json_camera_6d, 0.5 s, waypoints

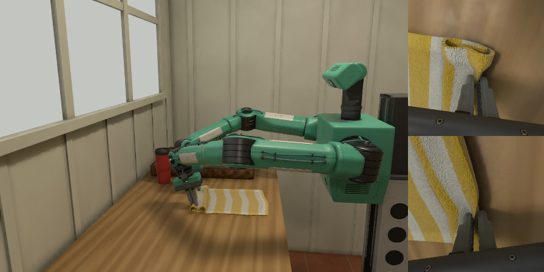R -33 245 1525, 28 95 17, -95 25 17, 8. L -40 279 1367, 28 95 17, -95 25 18, 6. Base. Camera 585, -1 -98 -21
{"right": {"position": [-0.033, 0.245, 1.525], "rotation": [-0.117, 0.206, -0.972, -0.953, 0.251, 0.168], "gripper": 0.008}, "left": {"position": [-0.040, 0.279, 1.367], "rotation": [-0.123, 0.212, -0.969, -0.953, 0.246, 0.175], "gripper": 0.006}, "base": [0.000, 0.000, 0.000]}

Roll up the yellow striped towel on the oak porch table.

{"right": {"position": [-0.027, 0.231, 1.523], "rotation": [-0.117, 0.210, -0.971, -0.987, 0.087, 0.138], "gripper": 0.006}, "left": {"position": [-0.034, 0.268, 1.363], "rotation": [-0.121, 0.216, -0.969, -0.986, 0.087, 0.143], "gripper": 0.005}, "base": [0.000, 0.000, 0.000]}
